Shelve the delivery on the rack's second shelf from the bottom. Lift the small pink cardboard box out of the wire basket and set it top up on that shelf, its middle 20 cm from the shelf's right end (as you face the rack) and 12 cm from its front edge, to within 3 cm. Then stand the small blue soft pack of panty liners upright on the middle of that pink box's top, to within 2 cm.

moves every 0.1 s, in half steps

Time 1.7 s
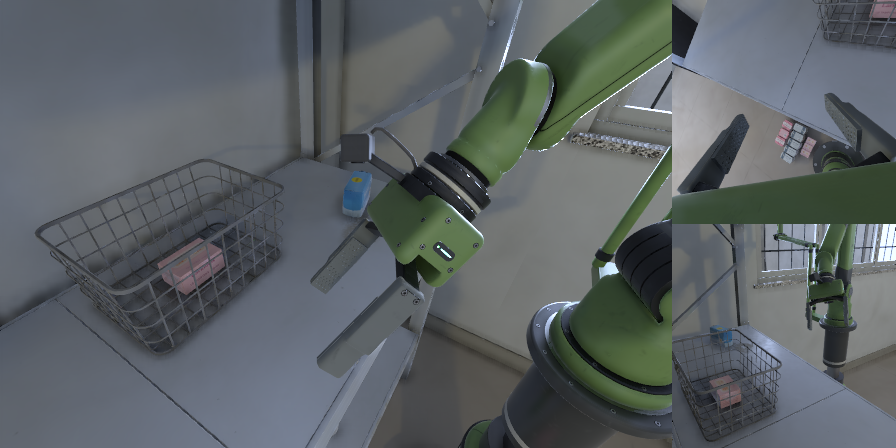C536 R498563296437573473488525596104

hold
R484500505498498502500
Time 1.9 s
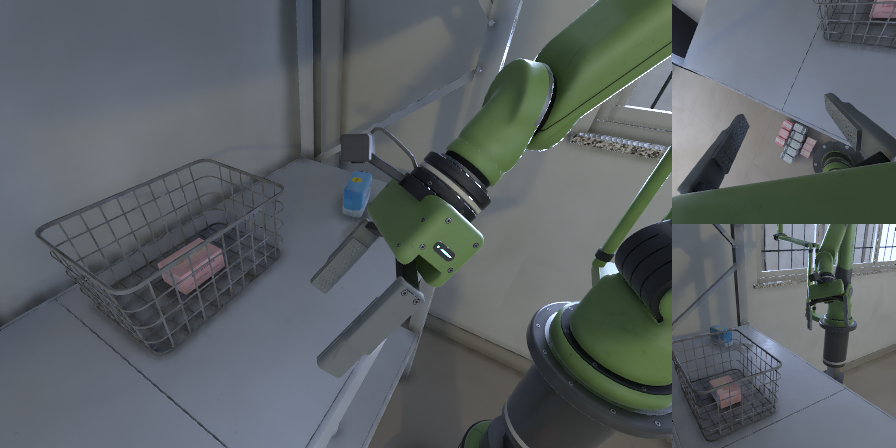C536 R498563296437573473488525596104

R457500509496494506500
R431500515495494510500
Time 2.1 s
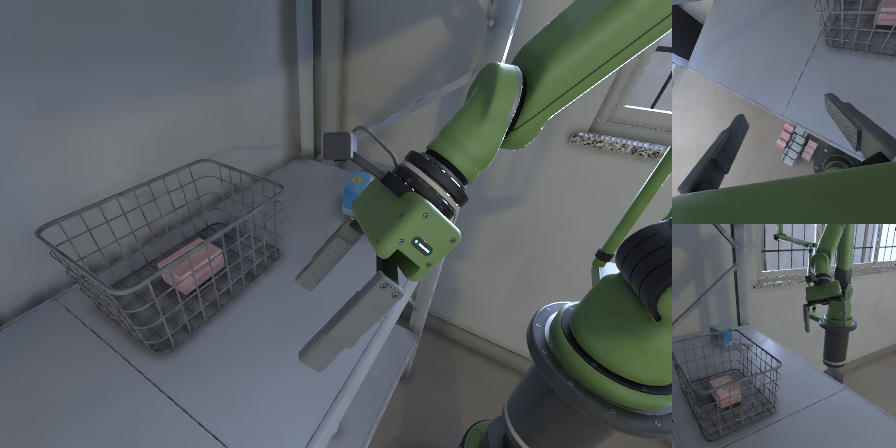C536 R493563297436571470485527595104

R411498518495500516500
R403496517497506520500
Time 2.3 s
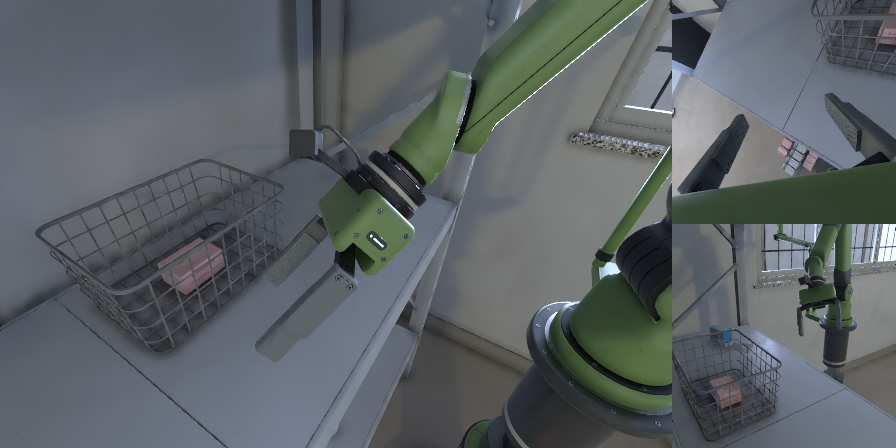C536 R483562299432566469484528595104

R401494517498512524500
R405494517502516526500
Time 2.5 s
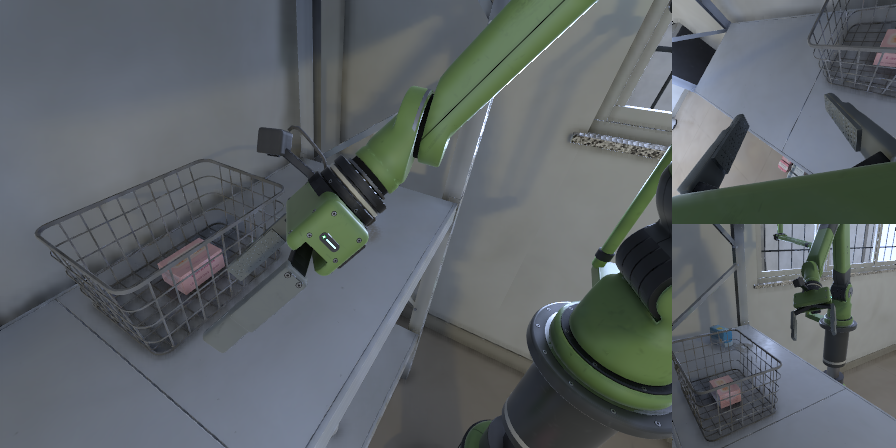C536 R472562301425560472486527595104

R408494520504518524500
R410494524506522524500
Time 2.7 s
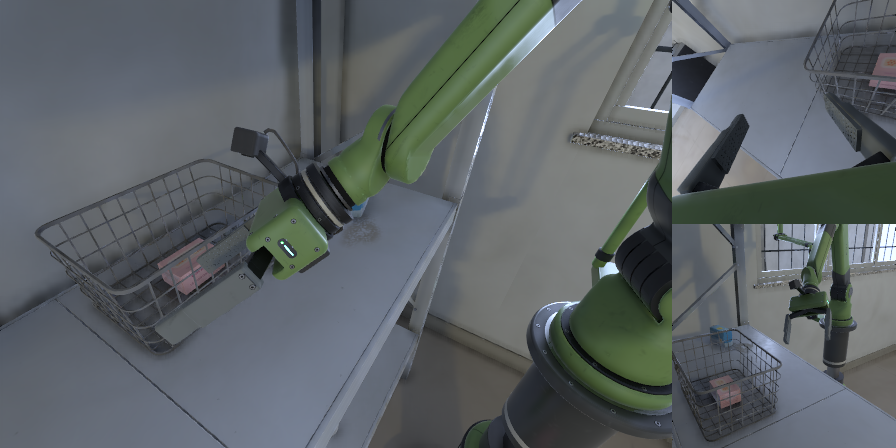C536 R463561303419554478490524596104

R406496528506526524500
R399498537508528523500
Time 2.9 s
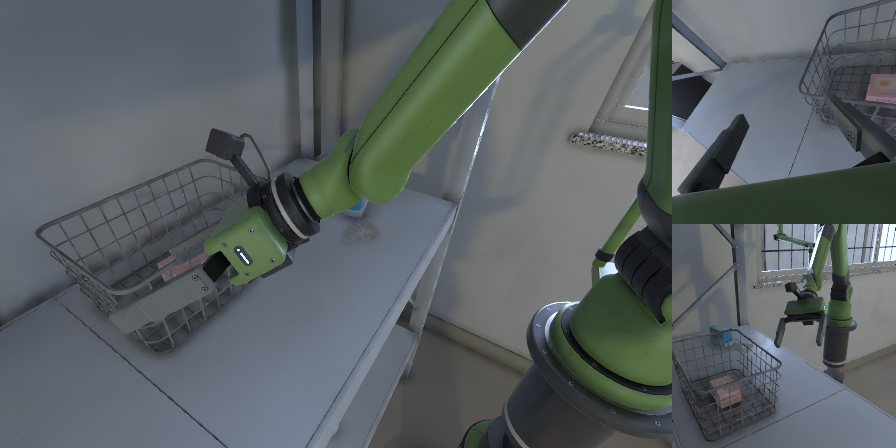C536 R453561306413547488498522598104

R395500547507528521500
R398504555503524516500
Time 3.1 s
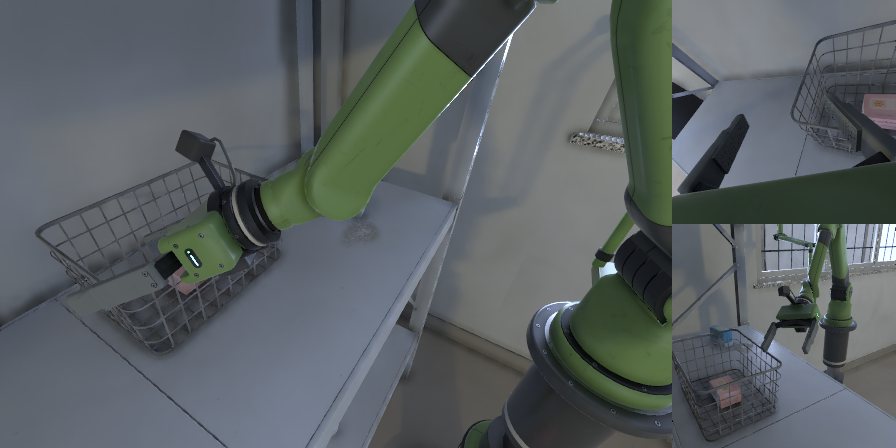C536 R444561310410542495504520598104

R403508563499520512500
R413512570494514506500
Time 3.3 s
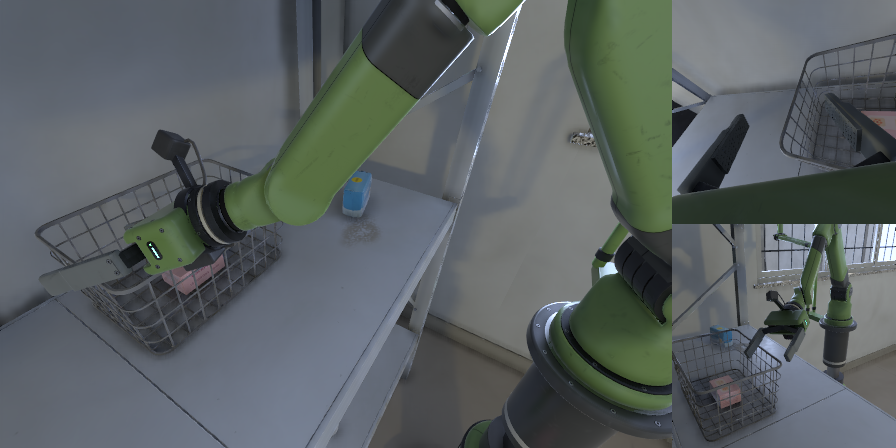C536 R432563318408538503511520597104

R423516575488508499500
R437518572484502493500
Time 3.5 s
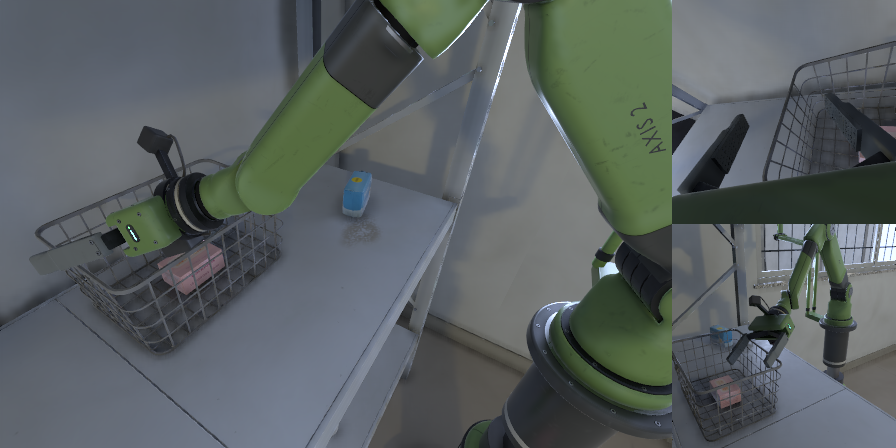C536 R424565326408539503513525596104

R453520565487500489500
R466520556489500487500
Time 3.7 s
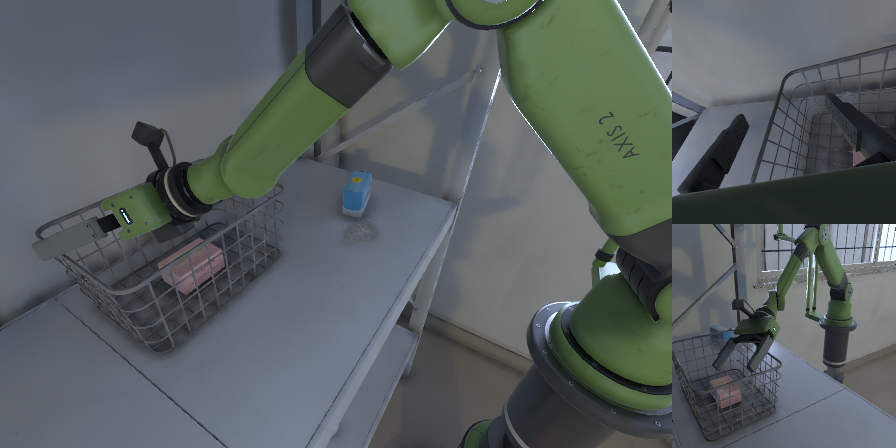C536 R419567332410543500514529595104

R477518547491500487500
R483516539493500487500
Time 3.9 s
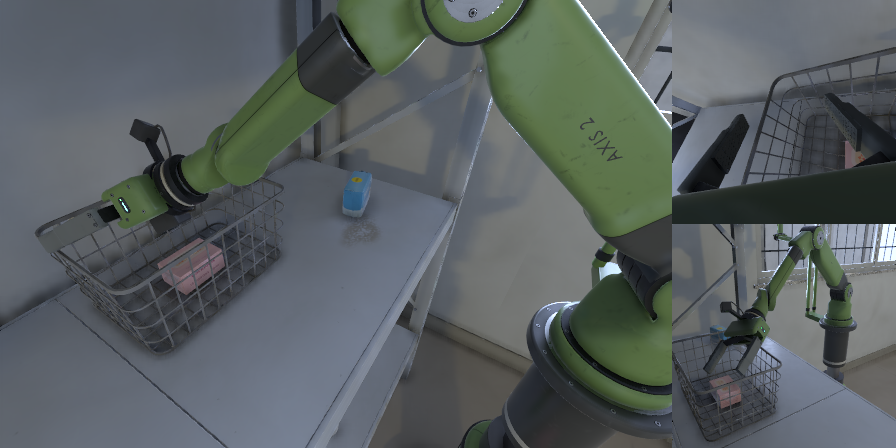C536 R417568336411546499515531594104

R490516535495500486500
R492514530497502486500
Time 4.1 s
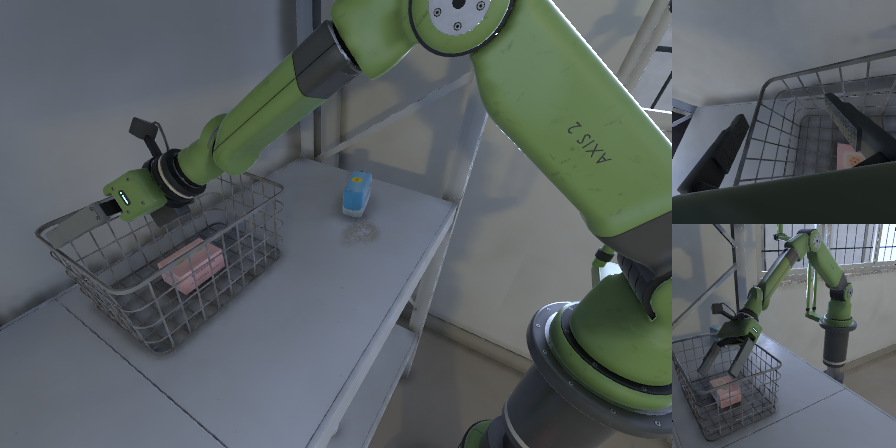C536 R416570340415552498517532593104

R494514526499502488500
R496514522499502488500
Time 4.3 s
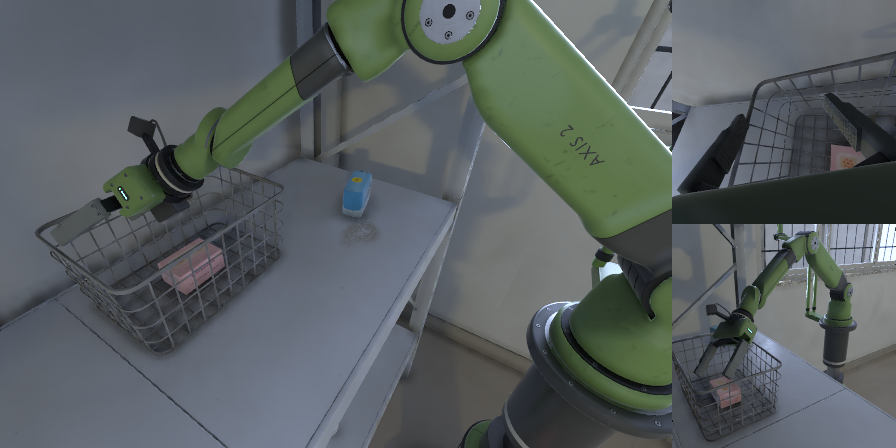C536 R415572343417556498519531593104

R498516522499502486500
R501514520499502486500
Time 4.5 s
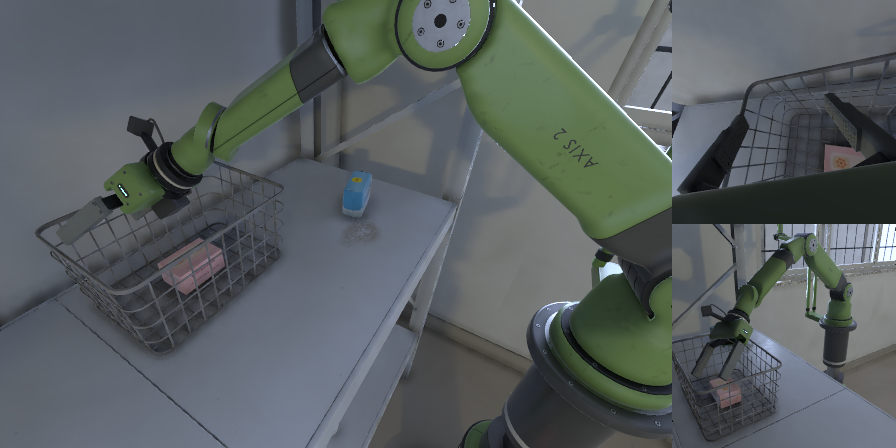C536 R415573344419559498520531593104

R503516520499502486500
R507518521501502484500
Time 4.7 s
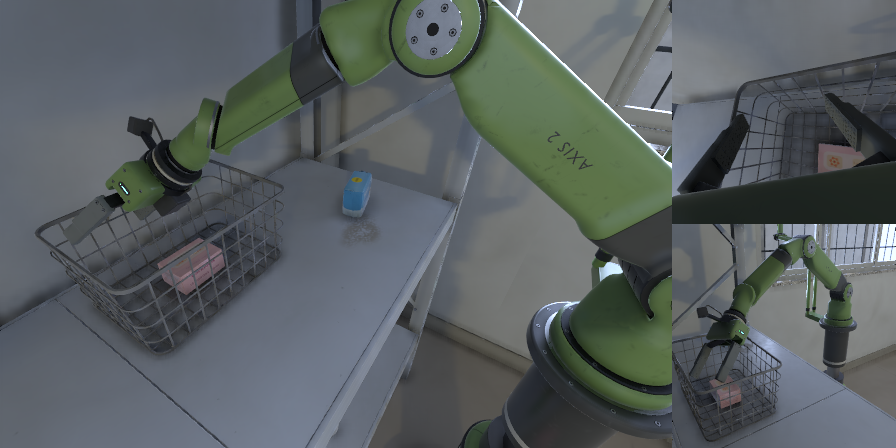C536 R416575347423564499523530593104

R509520521501504480500
R513524521504504476500
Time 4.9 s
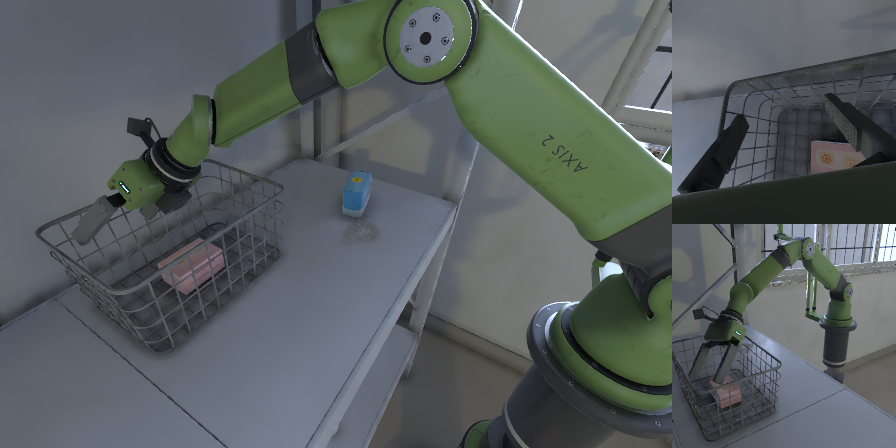C536 R416577349428570500526527593104

R519528521504504472500
R529532520506506466500
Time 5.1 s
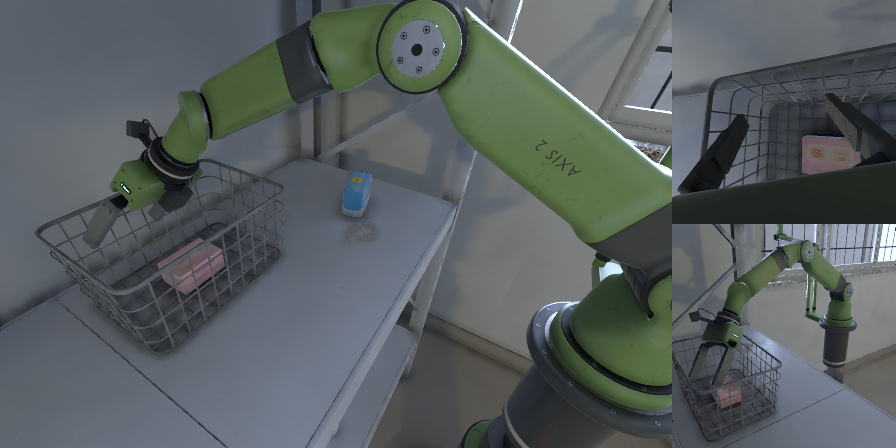C536 R419580351436577502530522593104

R539538517507508458500
R547540511507508454500
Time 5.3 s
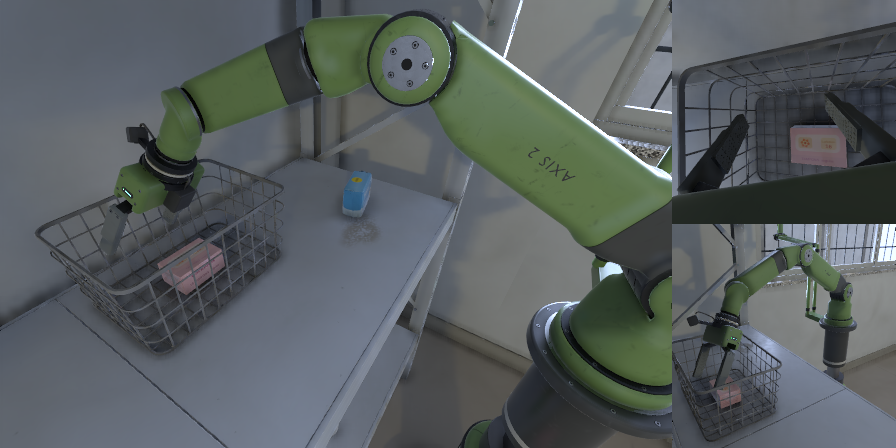C536 R423584353449586506536515592104

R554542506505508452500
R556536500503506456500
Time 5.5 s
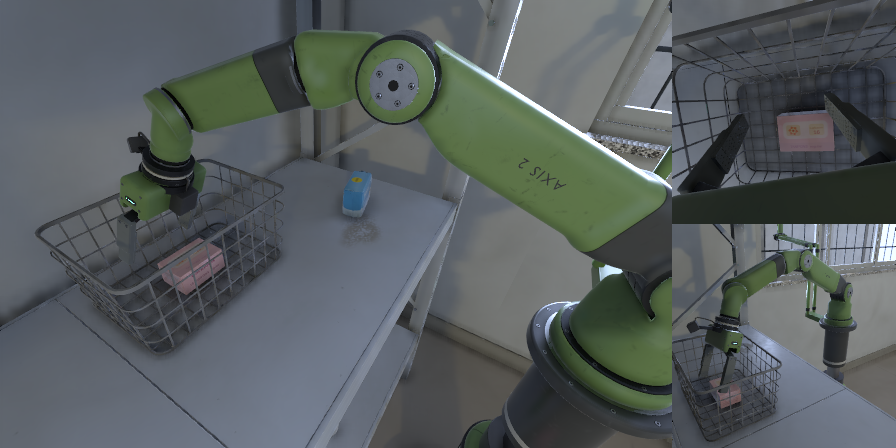C536 R429589353464593509540507591104

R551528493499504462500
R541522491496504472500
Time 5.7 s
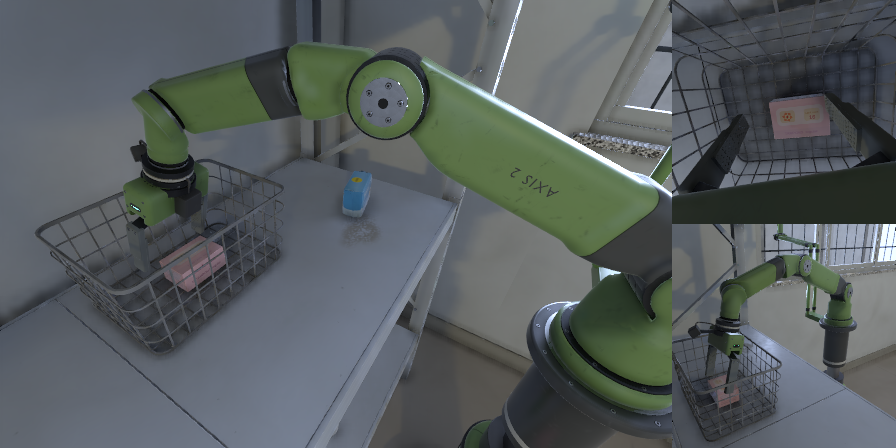C536 R433591353473596509542503591104

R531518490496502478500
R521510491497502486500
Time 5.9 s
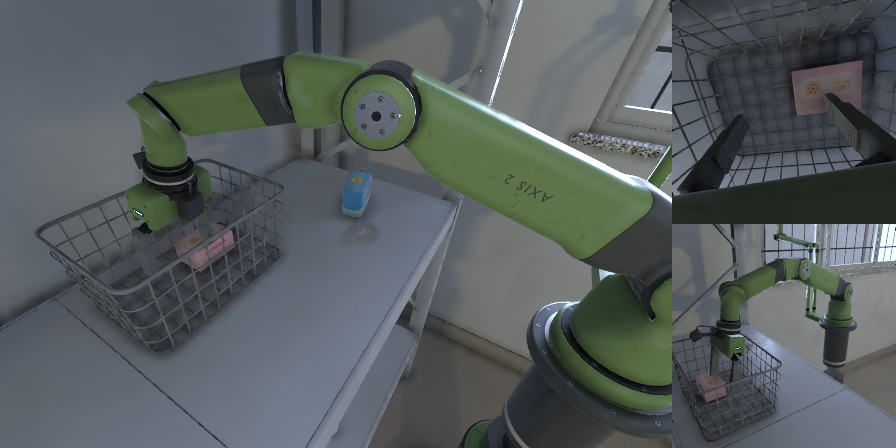C536 R437593352483598508543500590104

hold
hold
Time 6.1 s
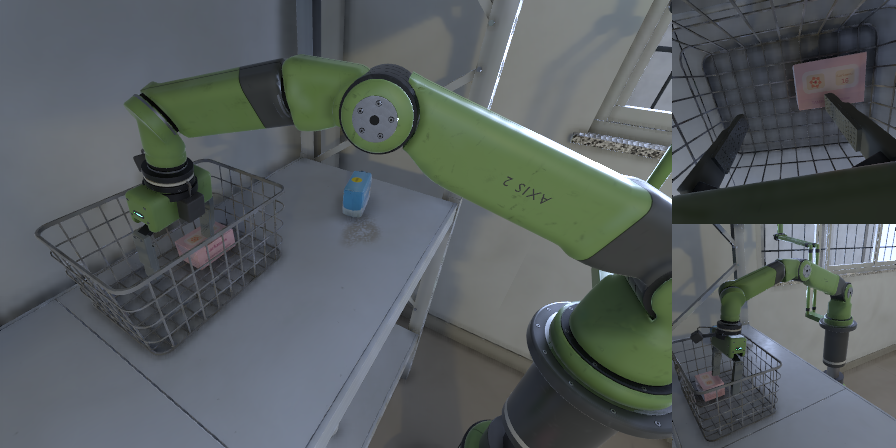C536 R437593351484598508543500590104

hold
hold
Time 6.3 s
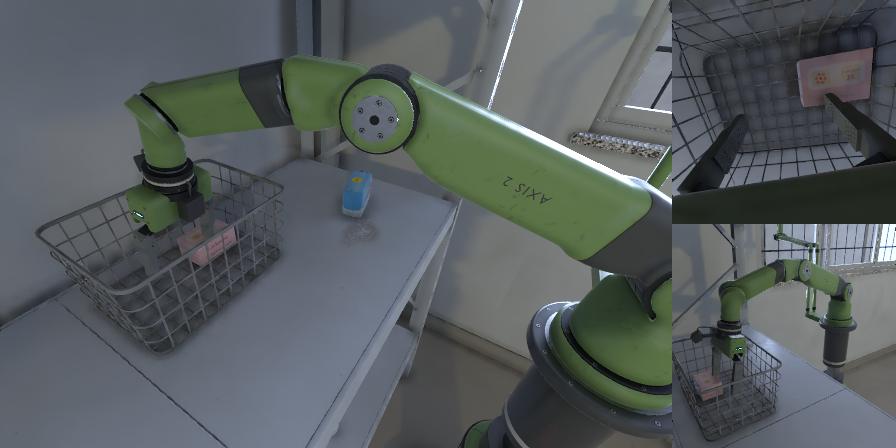C536 R437593351484598508543500590104

R497496514504498506500
R496490528507494513500
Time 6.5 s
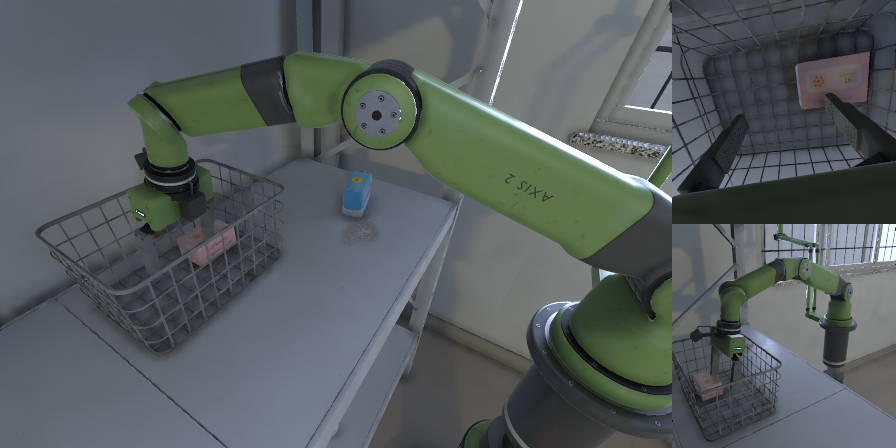C536 R437592353482598509542500591104

R501486542509494517500
R506486553507498517500
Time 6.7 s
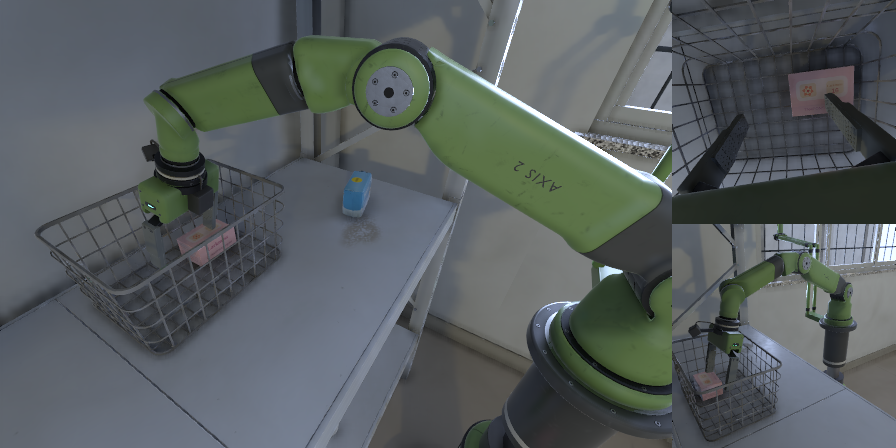C536 R437591358475596512541499591104

R515494551503504508500
R519502543500508500500
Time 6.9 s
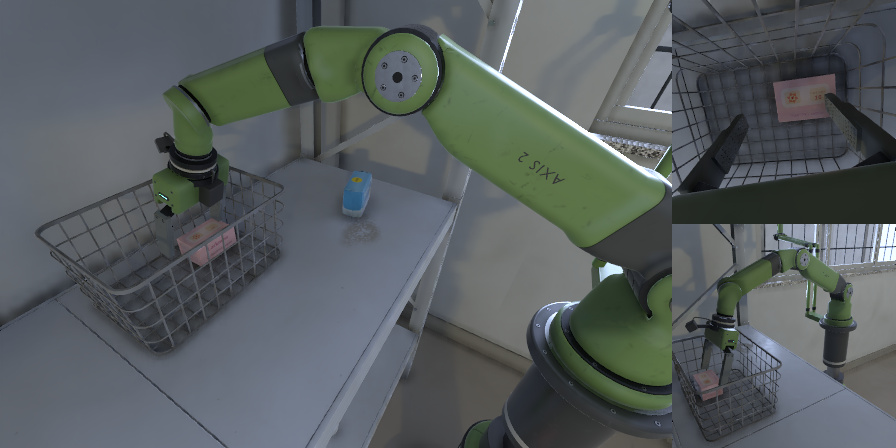C536 R438590362473596512542500591104

R518508527496508494500
R515510515497508492500
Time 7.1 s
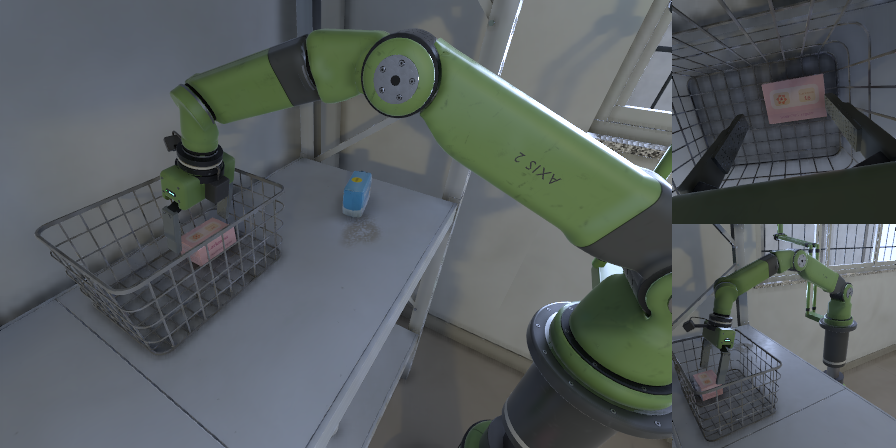C536 R441591366476596512545500589104

R510508507
R502502502498502498500
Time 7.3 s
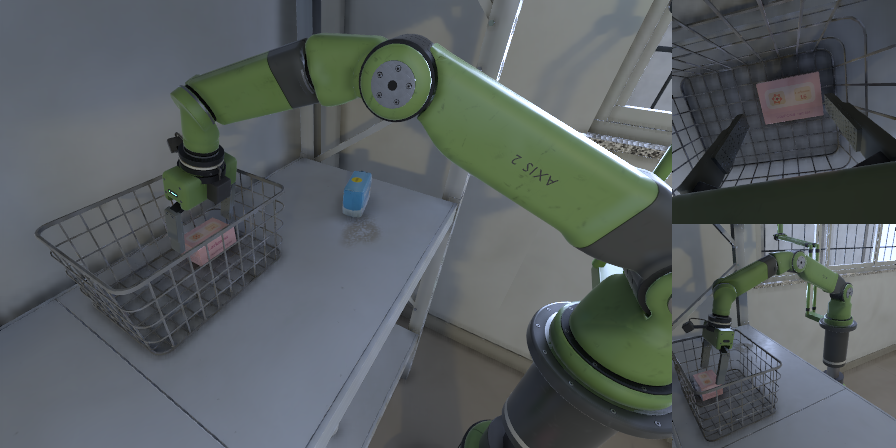C536 R441592366478597512546500589104

hold
hold
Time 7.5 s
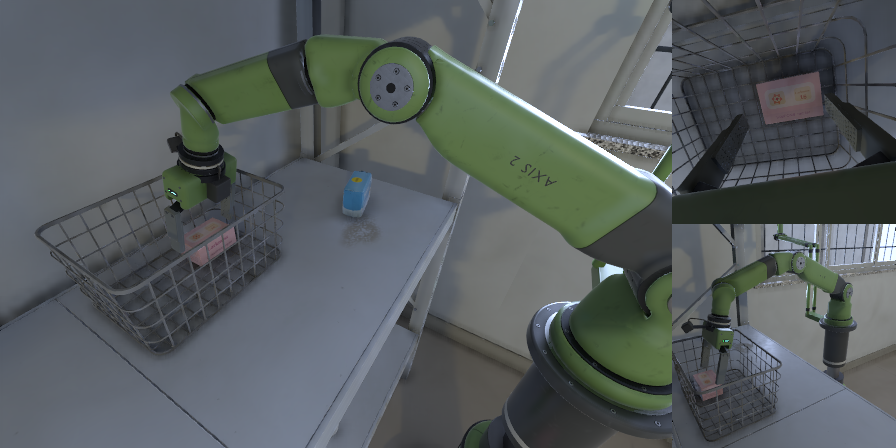C536 R441592366478597511547500589104

R496522504
R493542508
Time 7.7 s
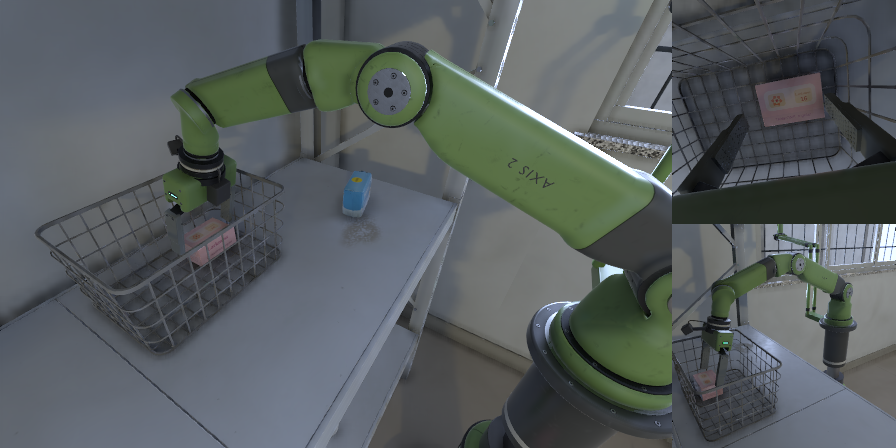C536 R441593367478597511546500589104

R491548509
R493552508
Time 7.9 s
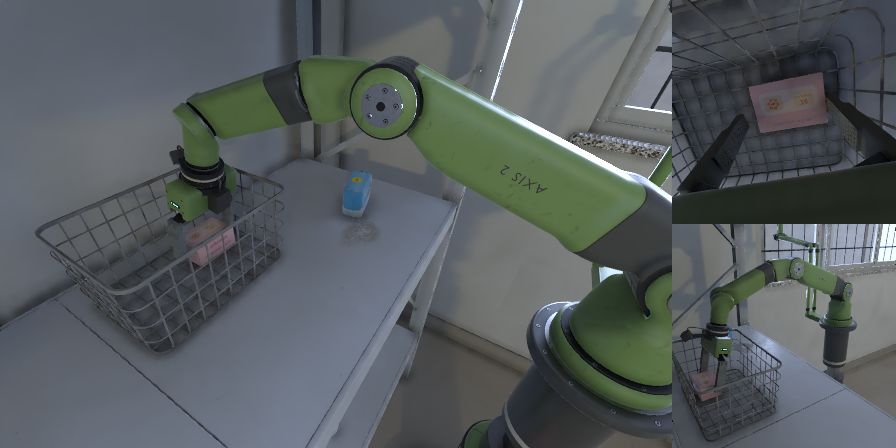C536 R440598367479597512547500588104

R491538507500498502500
R496524506
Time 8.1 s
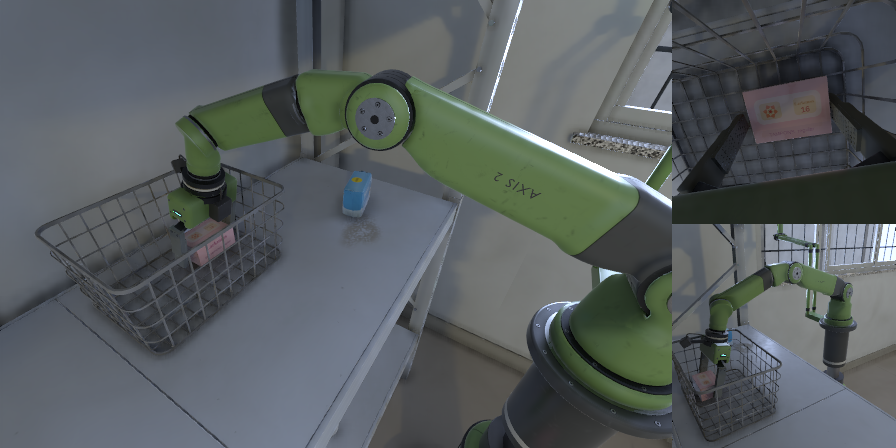C536 R439603368478597511546500589104

R498512504
hold
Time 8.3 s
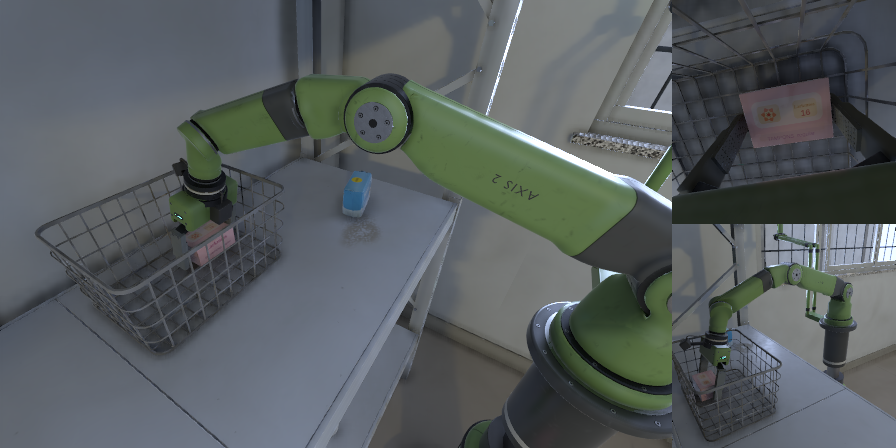C536 R439604369478597511546500589104

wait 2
R500500500500500500480
hold
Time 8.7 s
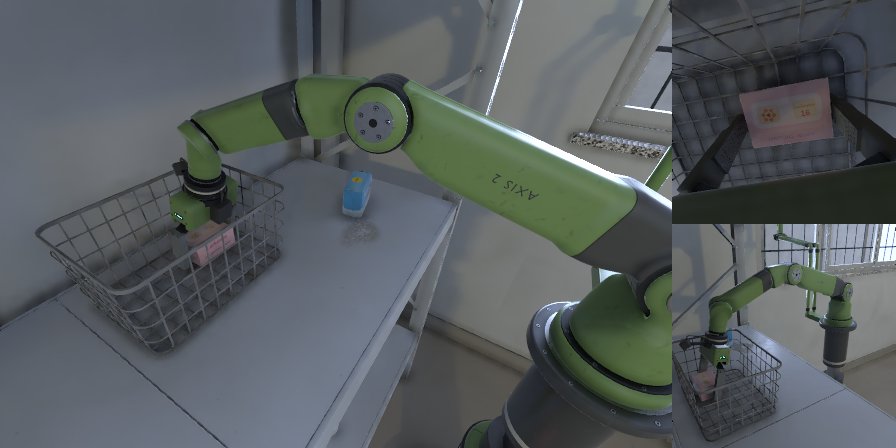C536 R439604369478597511546500589104

hold
hold
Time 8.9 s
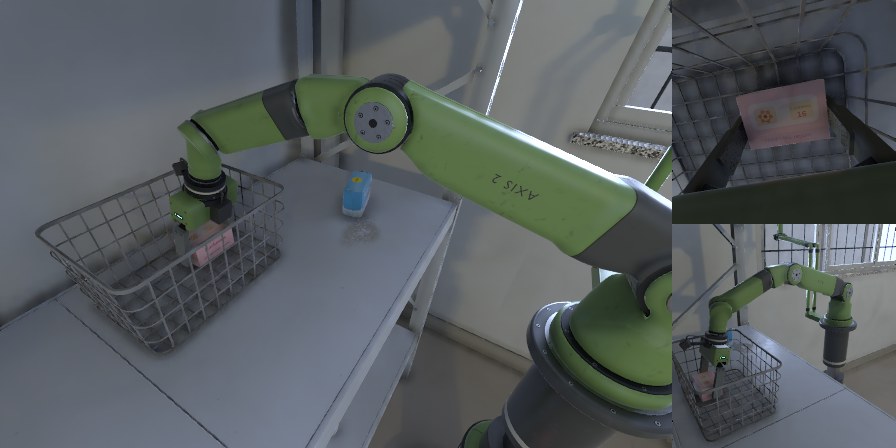C536 R439604369478597511546500589092

hold
R500500500500500500497
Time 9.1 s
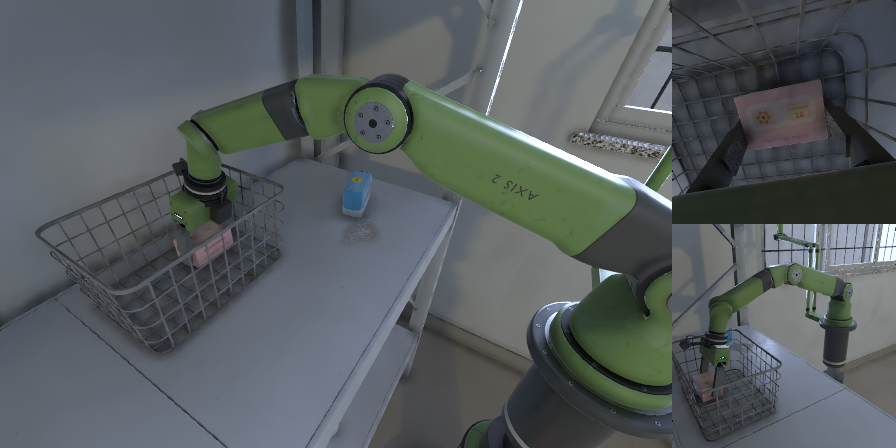C536 R439604369478597511546500589086

hold
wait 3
R500476500
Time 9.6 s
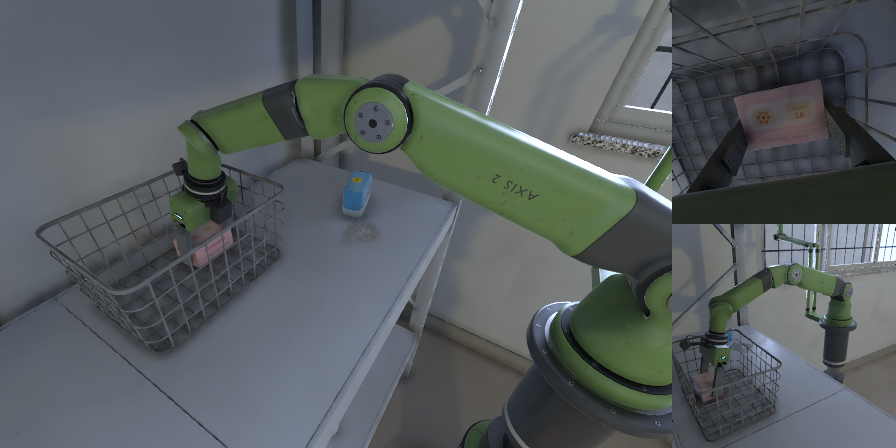C536 R439604369478597511546500589086

R500450500
R500428500502496502500
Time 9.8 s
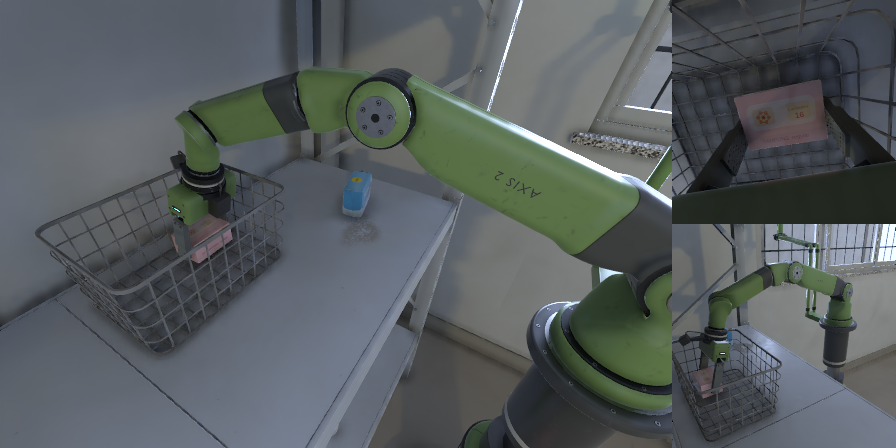C536 R439599369478597512546500589086

R502418500502492502500
R504402502502488502500
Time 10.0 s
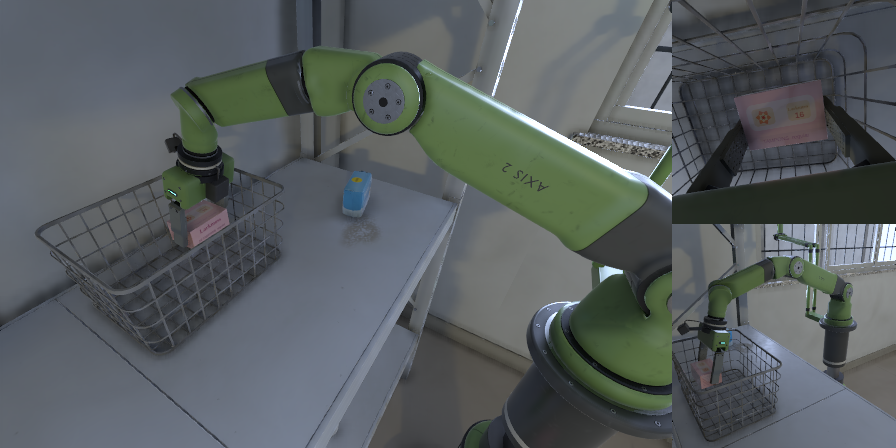C536 R439591369476596512543500590086

R508394505504486504500
R513392513504484506500
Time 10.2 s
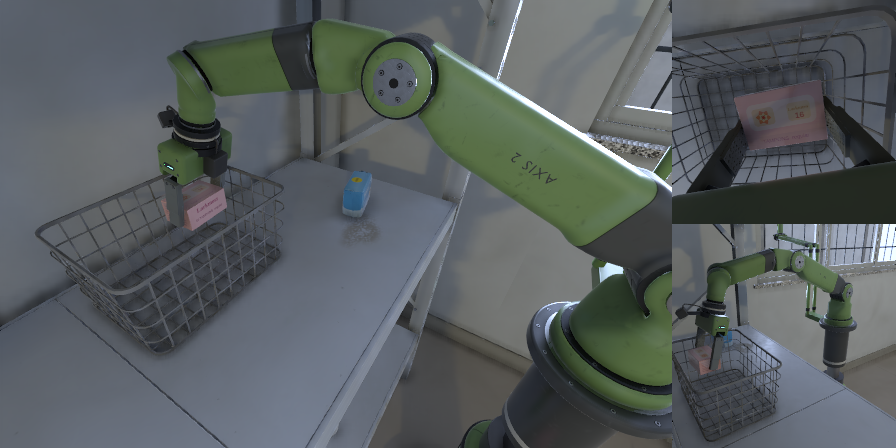C536 R440580369474596512539499592086

R520396523504480506500
R535416543501478508500
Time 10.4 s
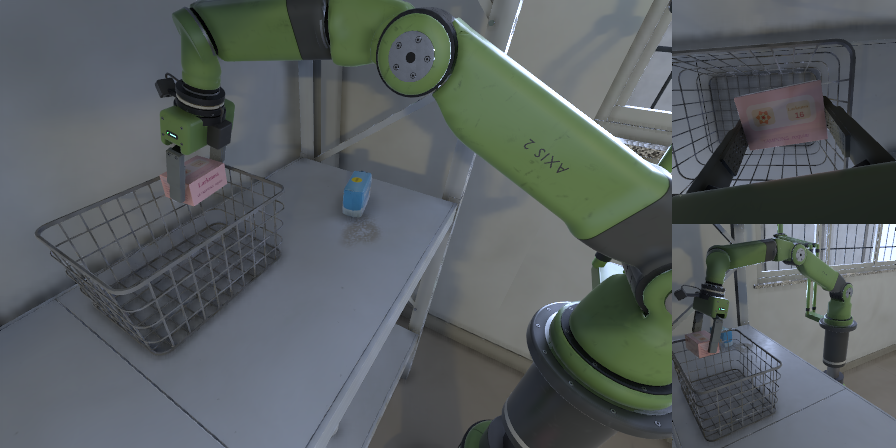C536 R442568372471595511532499595086

R548438561501478508500
R561470576499480508500
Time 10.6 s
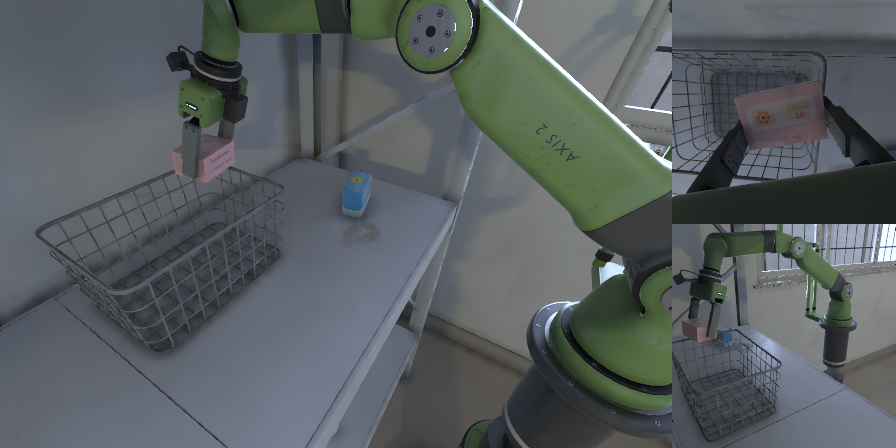C536 R445563376468594509526500597086

R565496581500482506500
R570514583500486506500
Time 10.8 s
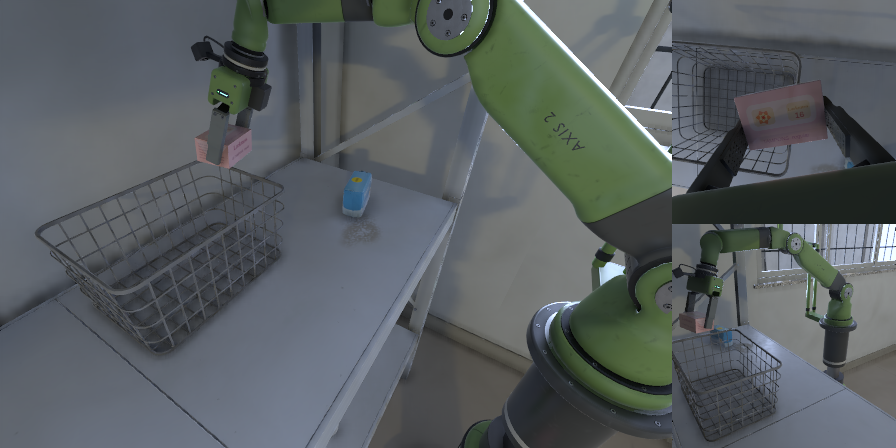C536 R454560386465593506518500598086

R573524579500488506500
R577528573498492506500
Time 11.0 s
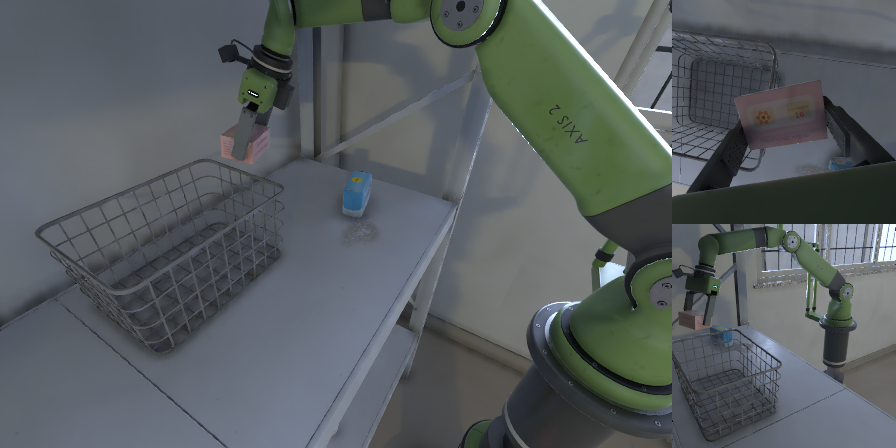C536 R459562393463593505514501599086

R581532570498494506500
R586532562500494506500
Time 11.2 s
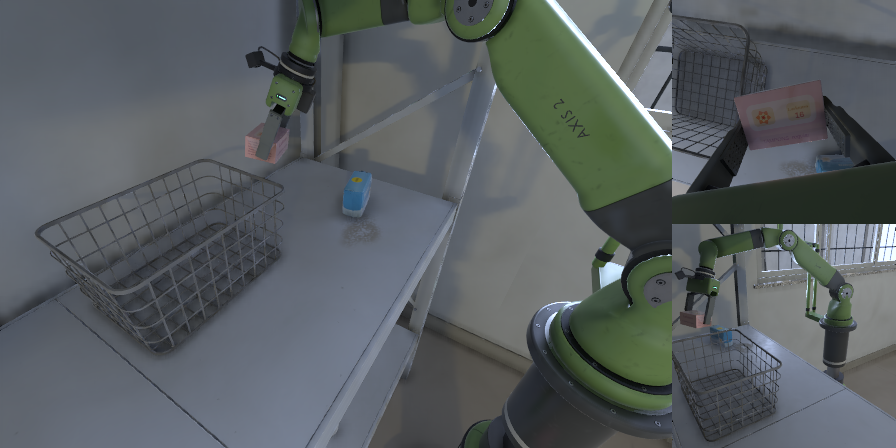C536 R469566402460592502511503599086

R588532554500496506500
R595532545500498506500
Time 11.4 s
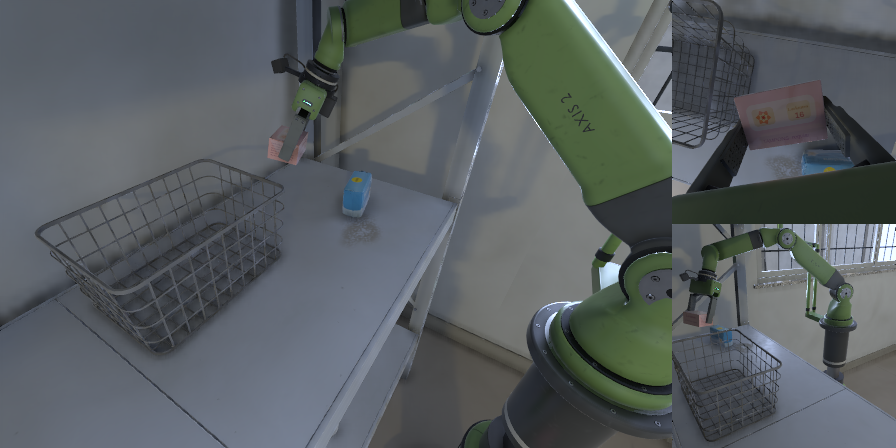C536 R479569408458591501509503600086

R600532537500500506500
R603528525500502506500
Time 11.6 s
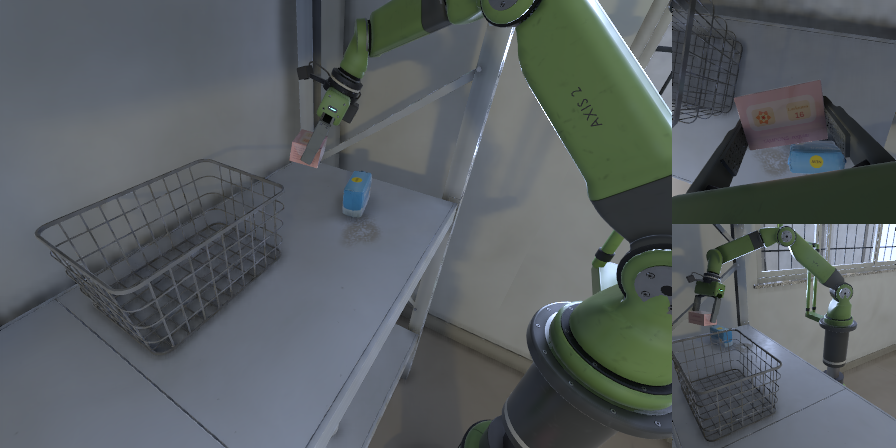C536 R489573412455589501509503600086

R607528515500506504500
R606528501502508500500
